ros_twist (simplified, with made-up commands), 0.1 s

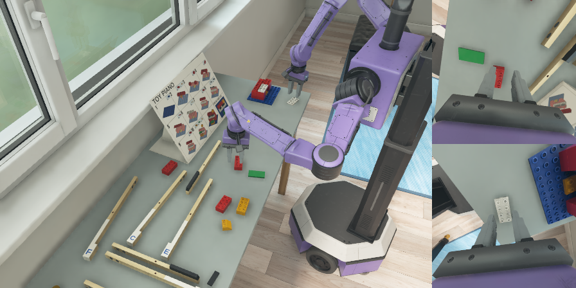R 406 -64 784, 0 1 -100, 100 -8 0, 33. L 370 504 808, 1 -1 -100, 87 49 0, 33. Base. Camera -164 1350 1763, 44 -60 -66, -81 -59 -1

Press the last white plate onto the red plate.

right_twist: {linear: {x: 0.000, y: 0.000, z: 0.000}, angular: {x: 0.00, y: 0.00, z: 0.00}}
right_gripper: {position: 0.033}
left_twist: {linear: {x: -0.092, y: 0.262, z: -0.003}, angular: {x: 0.02, y: 0.01, z: -0.60}}
left_gripper: {position: 0.033}
cmd_vel: {linear: {x: 0.000, y: 0.000}, angular: {z: 0.00}}
